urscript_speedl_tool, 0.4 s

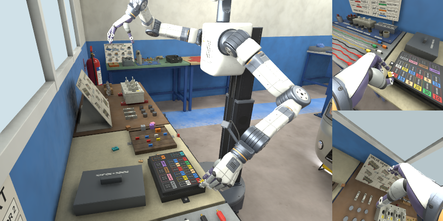R -241 91 1171, 0 100 0, -98 0 -19, 96, tips 15 -12 123, 21 106 124, 4 106 125, -13 107 122, -28 104 102. L 129 501 557, -55 79 28, 44 -1 90, 14, tips 15 -26 124, 15 -68 125, 7 -44 74, -10 -40 66, -21 -39 60. Base. Camera 1352, 0 39 92, 100 0 0

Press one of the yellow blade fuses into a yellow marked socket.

speedl(in_tool([0.000, 0.000, 0.000, 0.00, 0.00, 0.00]), a=5) # right
rq_move(0) # right
set_thumb([0.000, 0.000, 0.000]) # right
set_index([0.000, 0.000, 0.000]) # right
set_middle([0.000, 0.000, 0.000]) # right
set_ring([0.000, 0.000, 0.000]) # right
set_little([0.000, 0.000, 0.000]) # right
speedl(in_tool([-0.004, -0.002, -0.003, 0.01, 0.20, 0.00]), a=5) # left
rq_move(217) # left
set_thumb([0.000, 0.000, 0.000]) # left
set_index([0.000, 0.000, 0.000]) # left
set_middle([0.000, 0.000, 0.000]) # left
set_ring([0.000, 0.000, 0.000]) # left
set_little([0.000, 0.000, 0.000]) # left
set_base([0.000, 0.000, 0.000])
